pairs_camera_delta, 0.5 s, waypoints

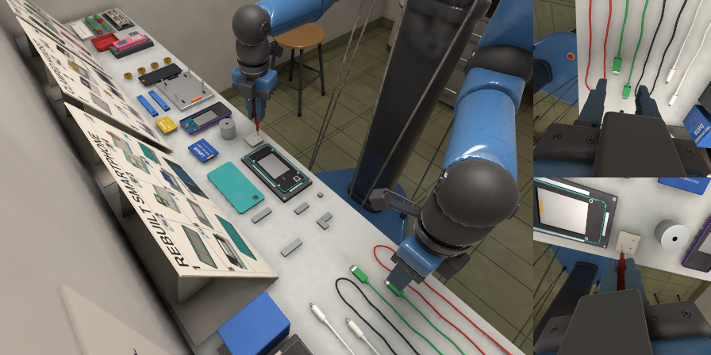R -25 -161 781, 2 62 78, -90 -32 28, 13. L 233 156 512, 2 62 78, -78 49 -37, 43. Base. Camera 605, -2 -63 -78

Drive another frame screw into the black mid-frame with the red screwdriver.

R: position x=+0 y=+8 z=+9 rotation rx=+0.0 ry=+0.1 rz=+0.5 grip=-13 | L: position x=+0 y=+0 z=-1 | base forward=-1 left=+0 turn_left=+0.0
